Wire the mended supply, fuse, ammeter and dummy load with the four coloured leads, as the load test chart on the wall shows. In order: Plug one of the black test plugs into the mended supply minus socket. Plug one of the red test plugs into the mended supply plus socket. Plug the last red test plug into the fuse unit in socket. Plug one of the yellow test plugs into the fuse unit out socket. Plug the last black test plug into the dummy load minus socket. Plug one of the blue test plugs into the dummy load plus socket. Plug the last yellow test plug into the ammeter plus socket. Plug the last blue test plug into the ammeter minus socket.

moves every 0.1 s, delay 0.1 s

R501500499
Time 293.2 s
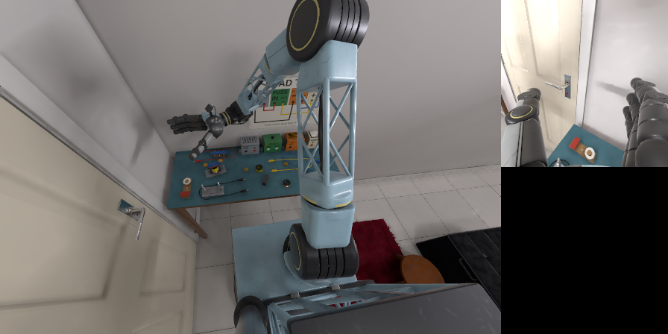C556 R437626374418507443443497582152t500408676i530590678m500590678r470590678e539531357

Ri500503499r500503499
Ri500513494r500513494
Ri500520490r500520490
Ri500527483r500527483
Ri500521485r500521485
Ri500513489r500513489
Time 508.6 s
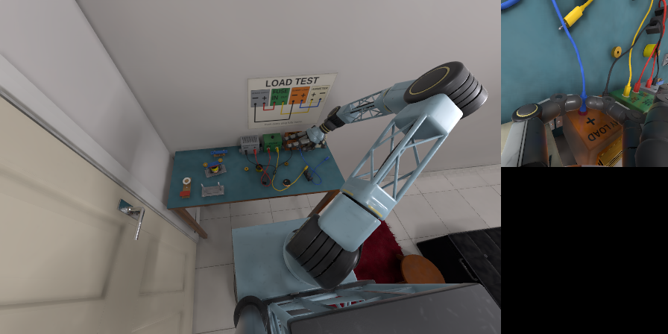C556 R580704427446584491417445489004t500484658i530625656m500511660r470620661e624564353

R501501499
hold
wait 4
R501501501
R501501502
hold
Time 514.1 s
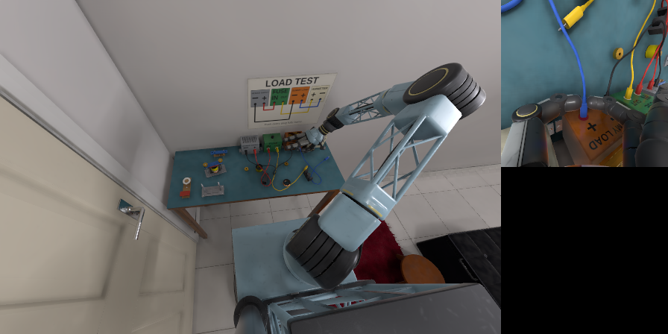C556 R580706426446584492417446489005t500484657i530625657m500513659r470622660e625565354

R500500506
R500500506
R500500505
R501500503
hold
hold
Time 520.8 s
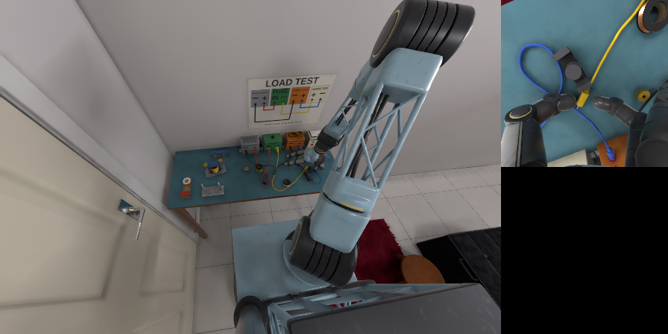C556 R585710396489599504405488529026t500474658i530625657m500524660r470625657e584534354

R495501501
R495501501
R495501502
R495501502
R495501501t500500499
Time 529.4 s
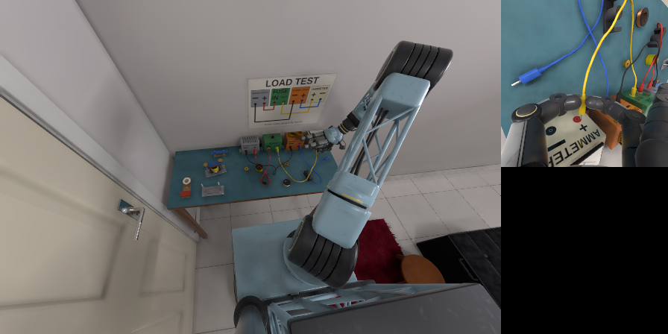C556 R602702422446583491417445490004t500483658i530624658m500511660r470626656e602557365

hold
R501502500
hold
hold
hold
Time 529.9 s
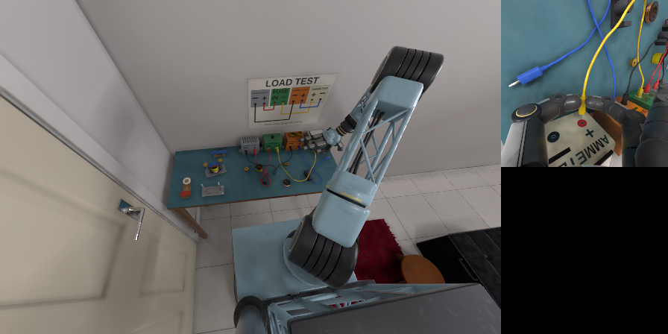C556 R602705423446584492417445489004t500483658i530624658m500511660r470626656e602558366

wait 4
R501501500500499500500
R501501502500497500500
R500501503500495500500
R500501504500495500500
R500501504500496500500
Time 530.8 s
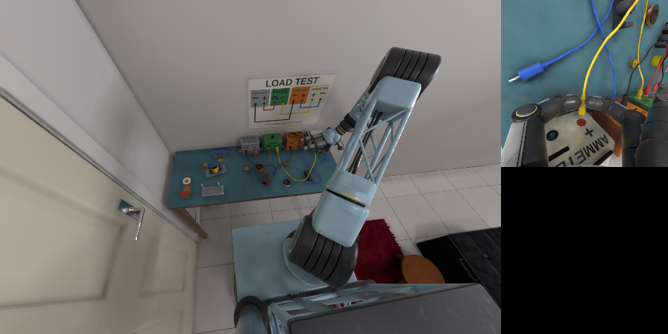C556 R602705424447584489418445485004t500483658i530624658m500511660r470626656e601560367

R501501504
R501501503
R501501503
R500501502
R500501502
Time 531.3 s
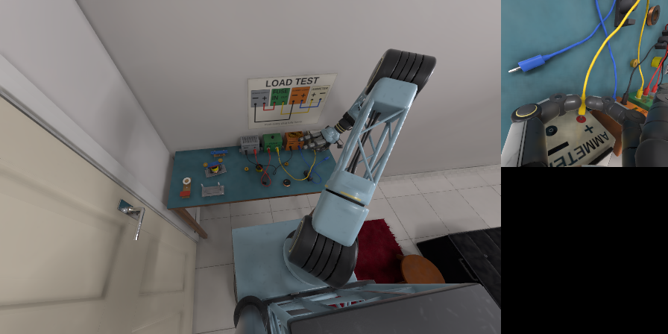C556 R602705426447584488418445484004t500483658i530624658m500511660r470626656e600561368

R500500502
R501500502
R501501503
R500501503
R500501504
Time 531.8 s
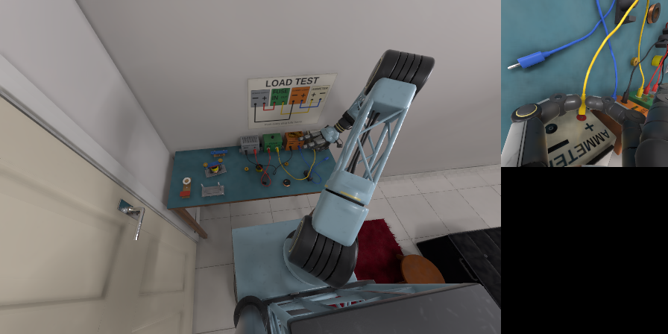C556 R602705427447584487418445484004t500483658i530624658m500511660r470626656e600562369

R500500504
R500500504
R500500504
R500501504
R500501505
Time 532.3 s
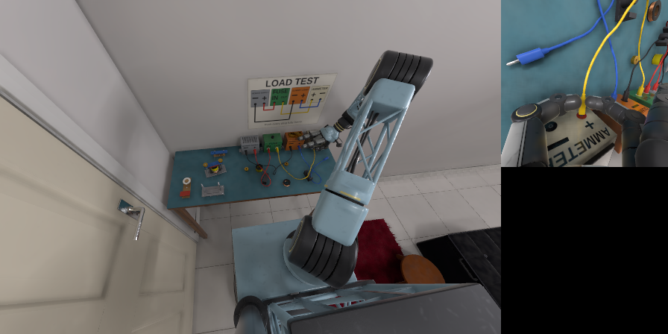C556 R601705428447584487418445484004t500483658i530624658m500511660r470626656e600562369

R501501499
R501500499
hold
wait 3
Rt500509495i500502498m500485491
Rt500502499i500501500m500497499r500501500
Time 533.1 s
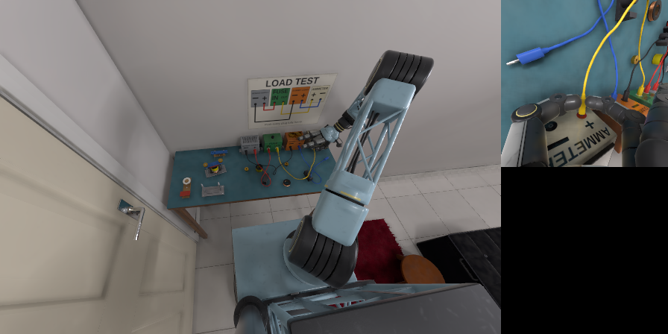C556 R602705428447584488418445484004t500483658i530624658m500511660r470626656e600562369

Rt500499500m500501500
hold
Rt500499500r500503497
Rt500499500i500502498m500501500
Rt500496500m500503500
hold
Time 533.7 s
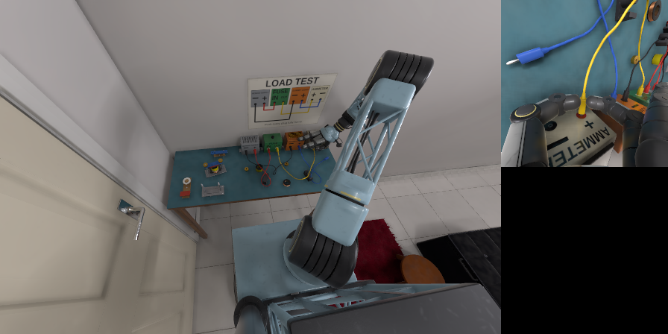C556 R602704428447584488418445484008t500481658i530621660m500513660r470621660e600562369

hold
Rt500501500i500504497m500502500
Rt500502500i500504496r500504497
Rr500504496
R500502499t500502500r500503497
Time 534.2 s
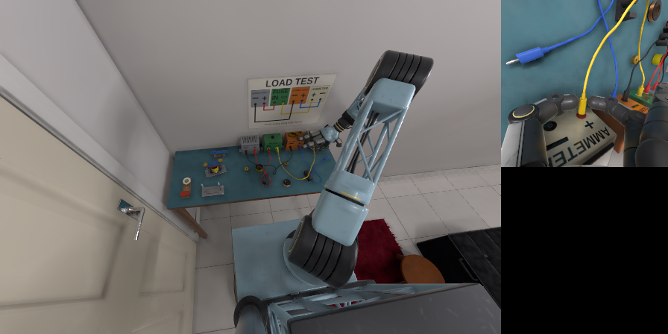C556 R602705428447584488418445484013t500480658i530623658m500516660r470623658e600562369

R499506498r500501499
R498508498
hold
hold
Rt500501500m500498500
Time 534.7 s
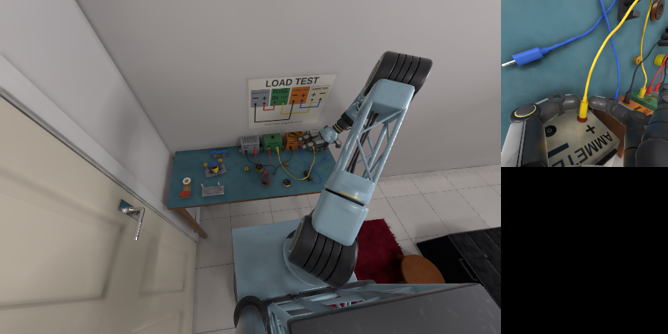C556 R601706427447584488418446484012t500481658i530624657m500516660r470625657e600562369

Rt500504500m500495500
Rt500505500m500494500
Rt500501499m500497498
Rt500506495i500496504m500488492r500495504
Rt500512492i500493506m500480486r500493506
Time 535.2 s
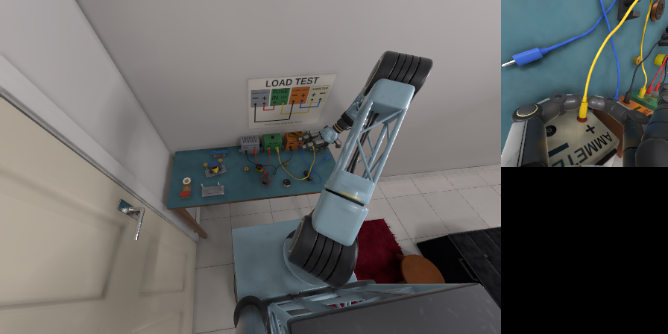C556 R601706427447584488418446484007t500483658i530624658m500514660r470624658e600562369

Rt500514491i500493506m500477484r500493506
Ri500492506r500492506
Rt500514492i500492506m500477486r500492506
Ri500492506r500492506
Ri500492505r500492505
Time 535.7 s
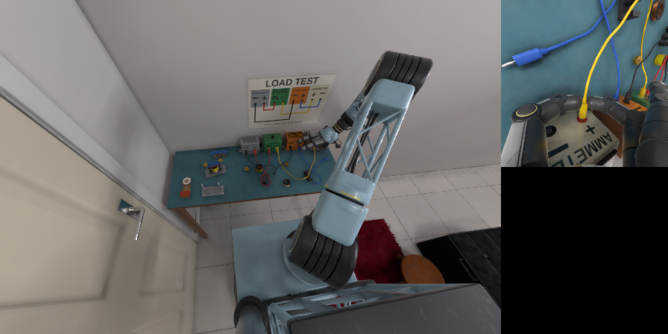C556 R601706427447584488418446484005t500484656i530612667m500513659r470612667e600562369

Ri500492505r500492505
Ri500492505r500492505
Ri500492504r500492505
Ri500512492r500511492
Rr500514490
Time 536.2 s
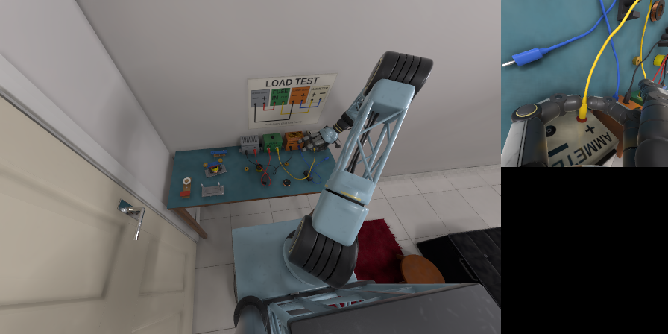C556 R601706427447584488418445483005t500484656i530604672m500513659r470608670e601562369

Ri500514491r500514490
Ri500512490r500513489
Ri500510491r500508493
Ri500508493r500503497
hold
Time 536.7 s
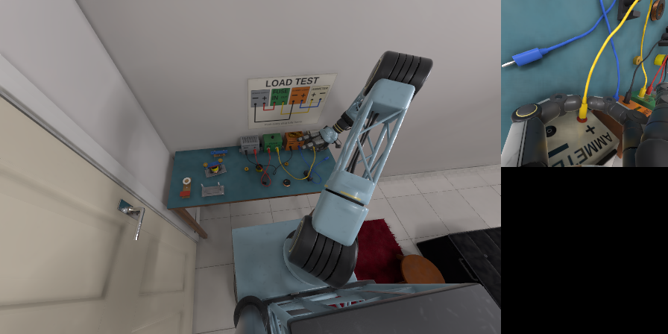C556 R601706427447584488418446484005t500484656i530624657m500513659r470626655e600562369

hold
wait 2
R500502501
R500502502
R500501503
R500501504
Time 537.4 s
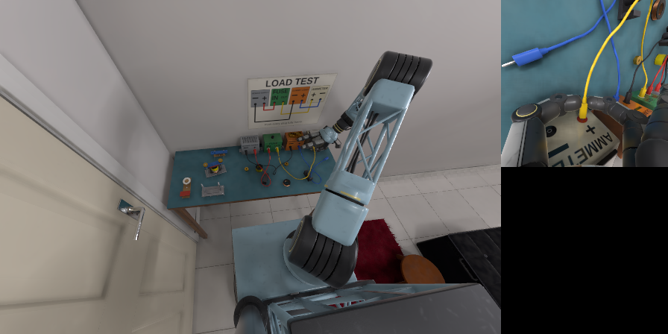C556 R601706428447584488417446484005t500484656i530626656m500513659r470626656e600562369

R500501505
R500501505
R499501506
R499501506
R499500507
R499500508
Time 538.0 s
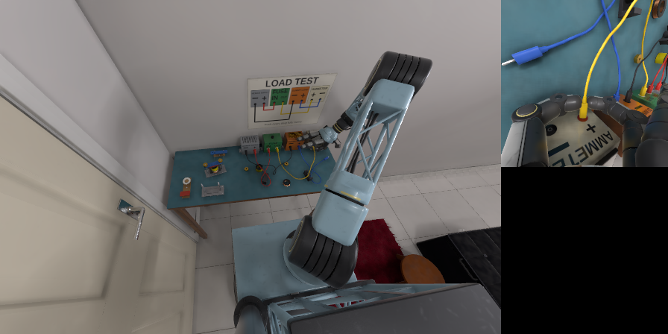C556 R601706428447584489417446484005t500484657i530626656m500513659r470626656e600563369

R499501509
R499501507
R499501505
R499501503
hold
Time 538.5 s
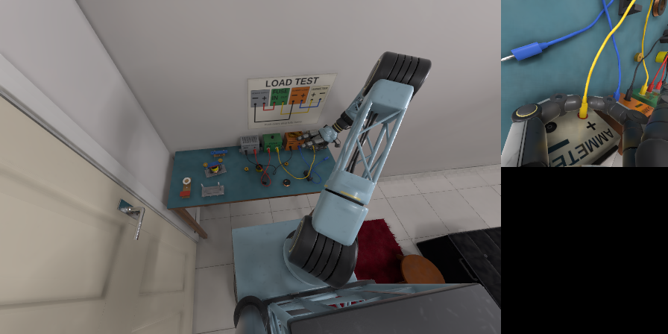C556 R601706429447584489417446484005t500484657i530626656m500513659r470626656e600563370

hold
Rt500510494m500482490
Rt500504498m500493497
Rt500499500m500499500
Rm500500499
Rt500499499m500500499
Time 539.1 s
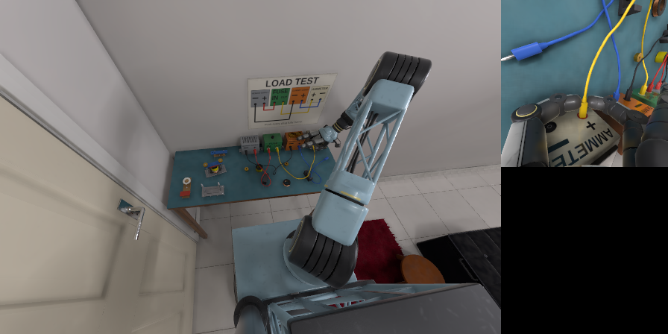C556 R601706429447584489417446484008t500483657i530626656m500514661r470626656e600563370

Rm500501499
Rt500498499m500503499
Rt500494501m500508500
Rt500488502i500499501m500510500r500499501
Rt500487501m500509501
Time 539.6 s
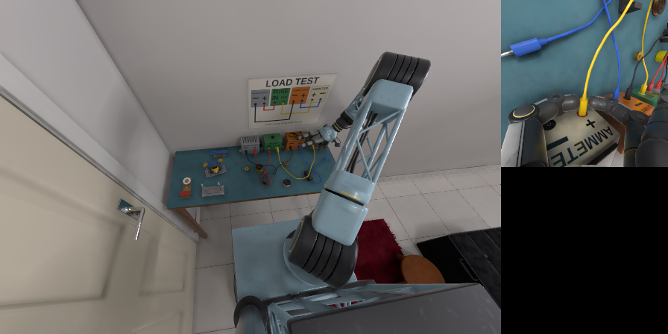C556 R601706430447584489417446484018t500478657i530626656m500519660r470626656e600563370

Rt500488500
Rt500492500
Rt500495501m500501500
Rt500498501
Rt500499501
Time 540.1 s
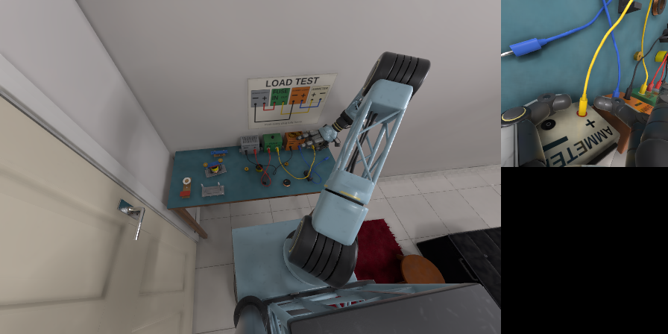C556 R600706430447584488417446484037t500466657i530625656m500526660r470625657e600563370

Rt500500501
Rt500500501
Rt500501501
R501502499t500501501
R504497497t500502501
R507490495
R509482493t500502500
R508477491t500503499
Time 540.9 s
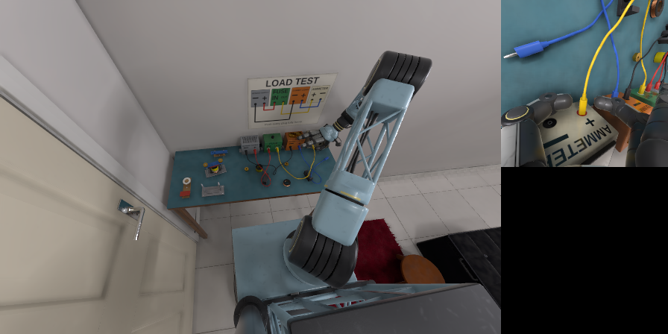C556 R602703429447584488418446484034t500469659i530625656m500526660r470625657e600561368

R507476490501501499500
R507476489503502497500e490469482
R507477488507505492500
R506480488511508487500
R506486489515510484500e474450467
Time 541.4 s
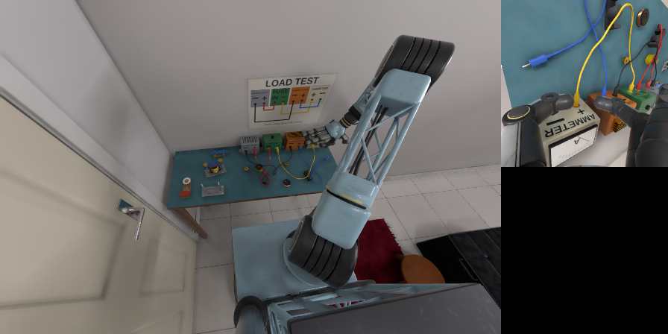C556 R605691424453588496413453484032t500471658i530625656m500526660r470625657e596544357

R506493491517511482500e474455467
R506497493517511481500
R506497493516511482500
R507497493516511483500
R506499493513509486500
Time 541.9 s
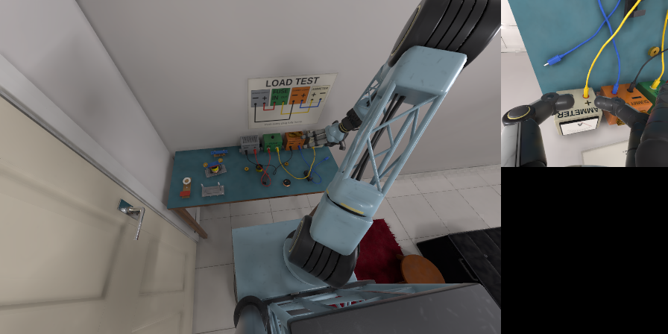C556 R609688421483594528401485493032t500471658i530625657m500526660r470625657e590527342

R505499494509507490500
R504500497507505493500
R503501497506504493500
R503501496506504493500
R503500496506505494500
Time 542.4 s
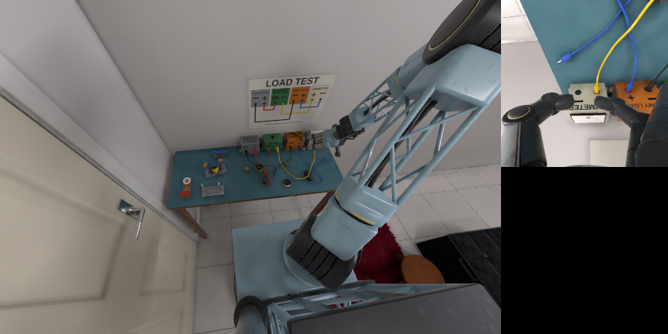C556 R610687420503591542400502503032t500471658i530625657m500526660r470625657e601526332

R504500497506505494500
R504501498503504497500
R504502498499503501500e487494503
R505502498497503503500e470489512
R504502498496503503500e463489516
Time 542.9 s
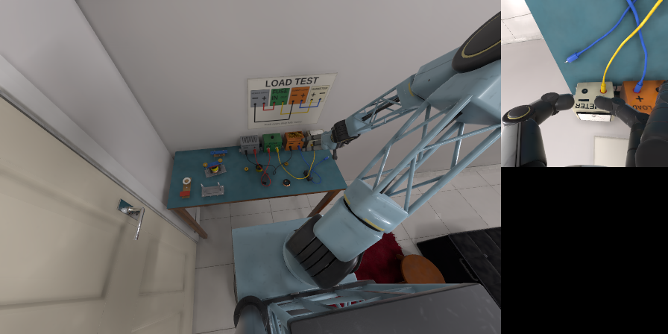C556 R612687419511588546401507510032t500471658i530625656m500526660r470625657e604527330

R505502498495503504500
R506503498495503504500
R506502499495503504500
R505503498495503503500
R505502498495503503500
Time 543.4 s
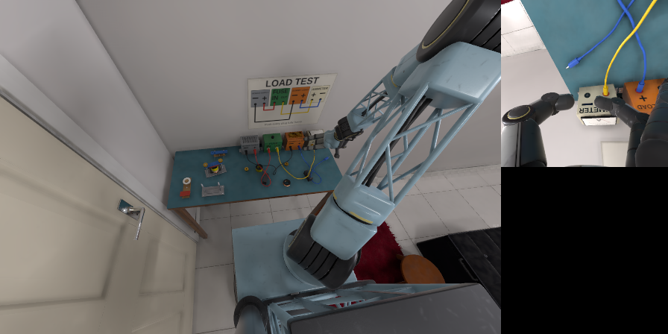C556 R614688418507592538401501515032t500471658i530625657m500526660r470625657e589525338

R506503497493503505500
R507504498490503508500
R508505499488504510500e476511525
R510506498486504511500e493514520
R512511495485504512500e508519519
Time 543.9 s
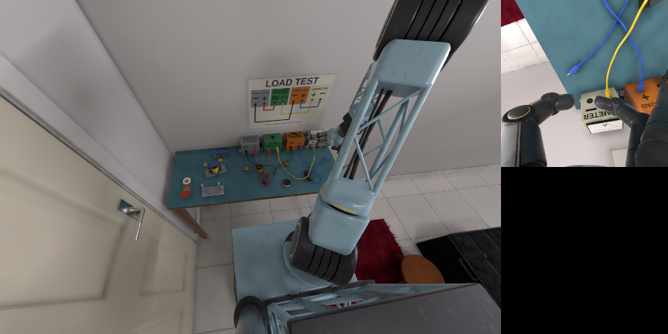C556 R617689417497597524403492521032t500471658i530625656m500526660r470625657e578529349

R512519496485504513500e514526524
R509528497488504511500e516529526
R505532498492502507500e514526522
R502528498
R501522499
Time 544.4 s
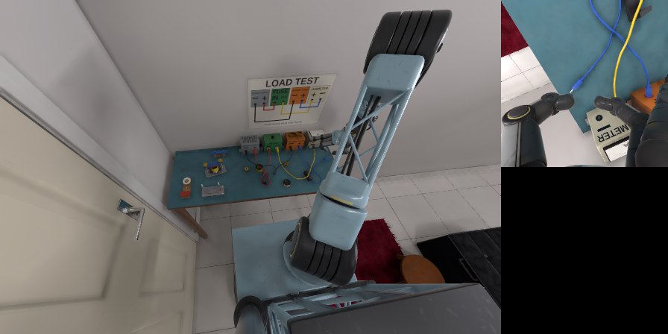C556 R620700415481598505406481529032t500471658i530625657m500526660r470625657e585542361

R501513500
R501507499500501500500
R501502499
hold
hold
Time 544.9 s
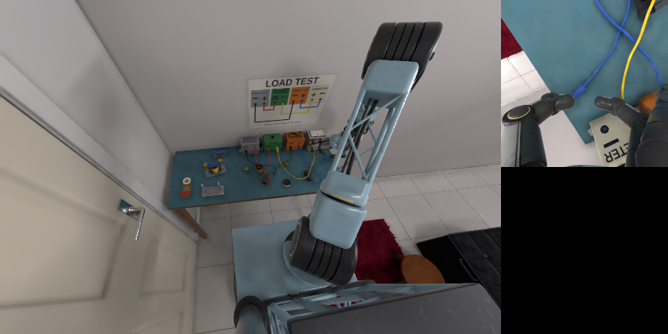C556 R620704415481598505407481530032t500471658i530625657m500526660r470625657e586544362

hold
R501503499
R501505498501499500500
R502507497
R502507497
R501506498501499499500
R501506499
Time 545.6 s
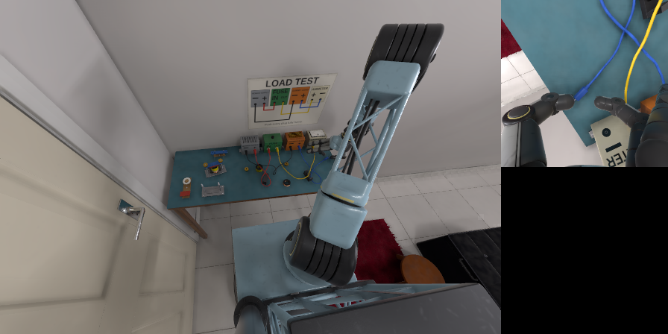C556 R621707414481598505406480529032t500471658i530625657m500526660r470625657e588545362

R501506498
R501507498
R501507498
R502506499
R502506499
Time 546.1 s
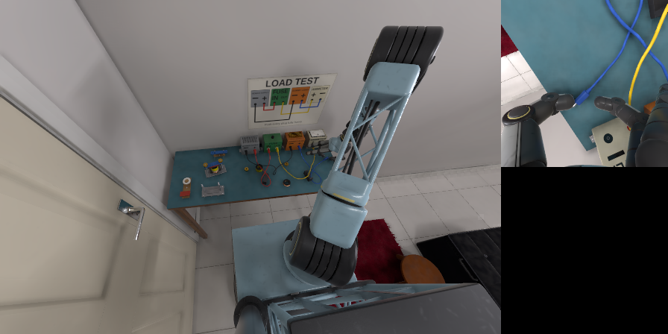C556 R621710413482598506406481528032t500471658i530625657m500526660r470625657e589547363

R501506500
R501506499
R501505499
R501501499
Rt500499501
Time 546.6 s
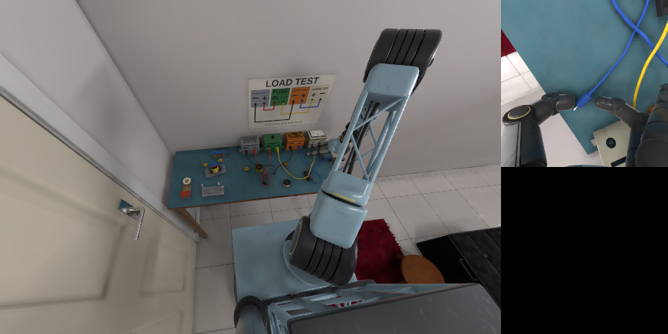C556 R621711413483598506406482528031t500472657i530625657m500526660r470625657e590548363

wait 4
Rt500501500m500499500
Rt500504500m500495500
Rt500505500
Rm500495500
Rt500503500m500495500
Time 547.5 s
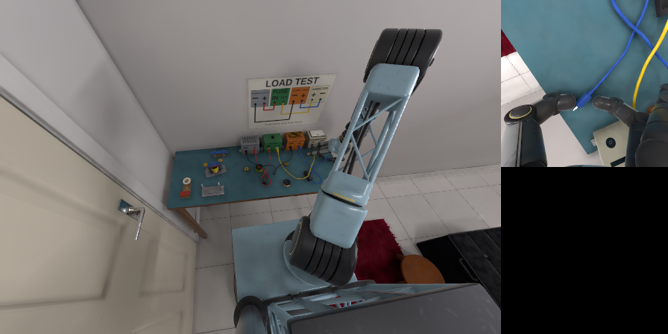C556 R621711413482598506406481528024t500475658i530625657m500522660r470625657e590548363

Rt500503500m500495500
Rt500503500m500495500
Rt500504500m500495500
Rt500504500m500501500
Rt500504500m500501500
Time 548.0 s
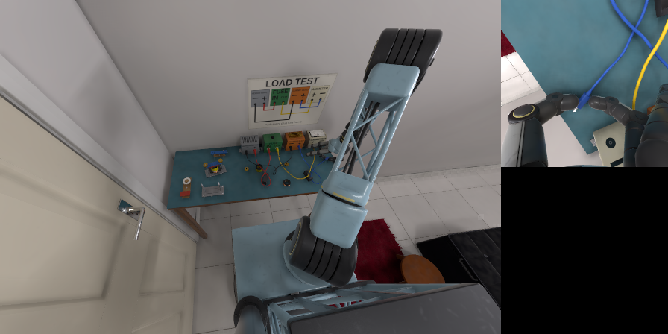C556 R621711413482598506406481528013t500479658i530625657m500516660r470625657e590548363

Rt500504500
Rt500505500
Rt500505499
Rt500505499
Rt500503497i500497502m500492496r500498502
